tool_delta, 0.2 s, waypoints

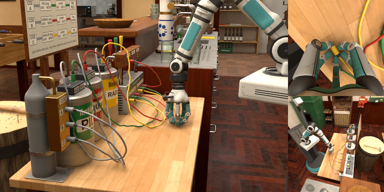R 154 528 1457, -2 99 -15, 10 15 98, 32, tips 0 -29 148, 20 -7 146, 13 18 146, -12 17 146, -19 -6 146. Base. Camera 547, 0 27 96, 100 0 0

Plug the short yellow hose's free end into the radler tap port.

R499503505501500500480t500510496i495502497m497496498r503496497l505502497 B500500500
